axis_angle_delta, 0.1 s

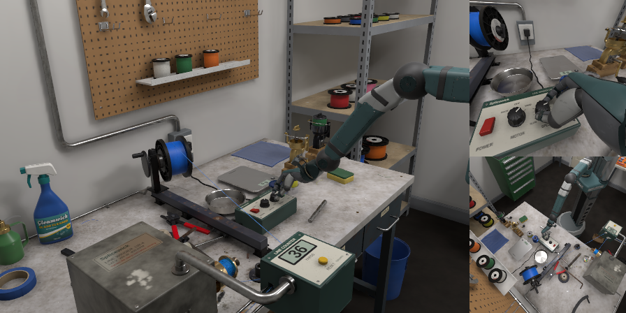R 649 447 877, 3 63 -78, 99 -13 -7, 13, tips 16 27 124, 17 64 125, 7 45 63. Base. Camera -545 971 1546, 88 -28 -37, -31 -95 -3

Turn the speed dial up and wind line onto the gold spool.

position: 0.0 0.3 0.1; rotation: 0.15 0.92 0.37 0.2; gripper: 0.0; thumb: 0.9 3.9 -1.9; index: 0.4 -3.0 -1.4; middle: 0.0 0.0 0.0
base: 0.0 0.0 0.0
